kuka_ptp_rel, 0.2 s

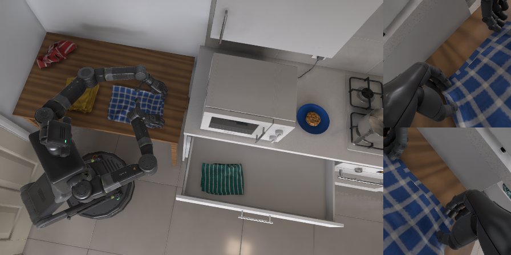R joints 96 12 -95 90 51 -92 102, 564 -5 799, -2 0 -100, 92 -39 -2, 36, tips 15 21 124, 21 72 125, 4 72 125, -13 73 122, -27 75 109. L joints 88 30 -78 59 95 -57 -29, 678 151 800, 0 0 -100, -61 79 0, 34, tips 15 -22 124, 21 -71 126, 4 -71 125, -12 -72 121, -27 -73 110. Torso joints 180. Base. Camera 352 -601 2441, 22 26 -94, 84 -54 5

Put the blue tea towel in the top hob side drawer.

R: PTP_REL {A1 -0.32, A2 -0.07, A3 -0.15, A4 -0.15, A5 -0.30, A6 0.21, A7 0.09}
R: GRIP(35.7)
L: PTP_REL {A1 -0.34, A2 -0.25, A3 0.05, A4 -0.40, A5 -0.07, A6 0.25, A7 -0.29}
